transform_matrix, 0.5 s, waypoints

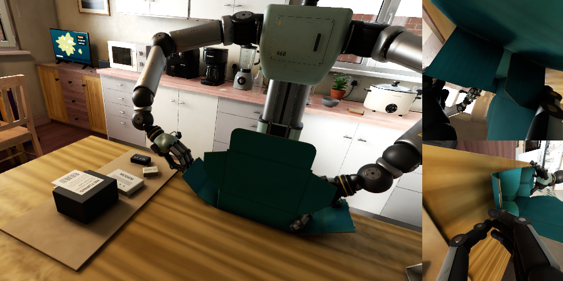R 496 -270 887, 9 83 -55, 5 55 83, 0, tips 0 -9 145, 23 1 145, 0 5 147, -23 2 146. L 494 83 879, 3 -79 -61, 94 22 -25, 126, tips 0 93 134, 23 -97 132, 0 -89 137, -23 -87 138. Base. Camera 1094 14 1313, -86 -29 -43, -36 93 9
right matrix: -0.994 0.053 0.092 0.496 0.106 0.552 0.827 -0.270 -0.007 0.832 -0.555 0.887; gripper: 0.000; thumb: 0.000 -0.009 0.145; index: 0.023 0.001 0.145; middle: 0.000 0.005 0.147; ring: -0.023 0.002 0.146
left matrix: -0.332 0.943 0.025 0.494 0.566 0.221 -0.795 0.083 -0.755 -0.250 -0.607 0.879; gripper: 0.126; thumb: 0.000 0.093 0.134; index: 0.023 -0.097 0.132; middle: 0.000 -0.089 0.137; ring: -0.023 -0.087 0.138
base: 0.000 0.000 0.000

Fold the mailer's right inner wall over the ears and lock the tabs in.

right matrix: -1.000 -0.019 -0.023 0.497 -0.029 0.518 0.855 -0.244 -0.004 0.855 -0.519 0.914; thumb: 0.000 -0.007 0.143; index: 0.023 0.002 0.145; middle: 0.000 0.003 0.146
left matrix: -0.317 0.947 0.042 0.494 0.562 0.223 -0.797 0.082 -0.764 -0.229 -0.603 0.874; thumb: 0.000 0.087 0.137; index: 0.023 -0.090 0.136; middle: 0.000 -0.086 0.138
